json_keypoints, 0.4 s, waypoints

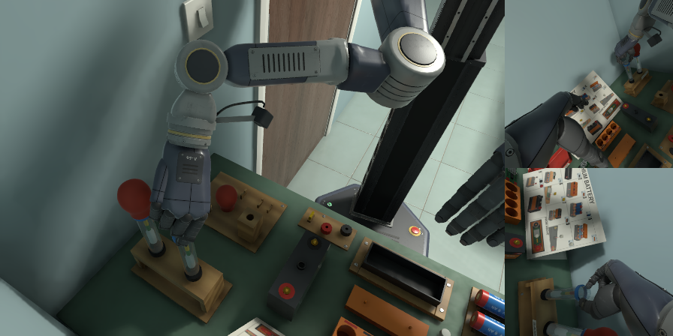R 655 -387 1063, 20 -29 -94, 85 52 2, 11, tips 16 30 125, 15 66 125, 7 45 63, -10 43 56, -22 42 51. L 540 -26 1182, 3 -16 -99, -85 52 -11, 96, tips 15 12 123, 21 -106 124, 4 -106 125, -13 -107 122, -28 -104 102. Base. Camera 871 -189 1524, -61 -23 -76, -37 93 1
{"right": {"points": [630.8, -352.4, 1175.2, 641.7, -395.3, 1062.6, 668.0, -379.3, 1063.3], "thumb": [15.9, 29.8, 124.5], "index": [15.2, 65.9, 125.3], "middle": [6.9, 45.2, 63.0], "ring": [-10.4, 43.1, 56.1], "little": [-22.3, 42.2, 51.1]}, "left": {"points": [536.5, -6.9, 1300.9, 491.4, 4.6, 1176.0, 589.5, -55.9, 1188.8], "thumb": [15.0, 12.0, 123.1], "index": [21.1, -105.6, 124.2], "middle": [4.0, -106.2, 125.3], "ring": [-12.6, -106.9, 121.5], "little": [-28.1, -104.4, 102.2]}, "base": [0.0, 0.0, 0.000]}

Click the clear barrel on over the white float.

{"right": {"points": [630.5, -352.1, 1158.5, 646.2, -392.2, 1046.1, 663.3, -381.8, 1046.5], "thumb": [17.1, 43.9, 120.5], "index": [17.1, 52.2, 121.3], "ring": [-10.7, 42.7, 55.6], "little": [-21.9, 42.2, 51.2]}, "left": {"points": [536.2, -6.6, 1301.1, 490.9, 4.8, 1176.2, 589.1, -55.6, 1189.0]}, "base": [0.1, 0.1, 0.000]}
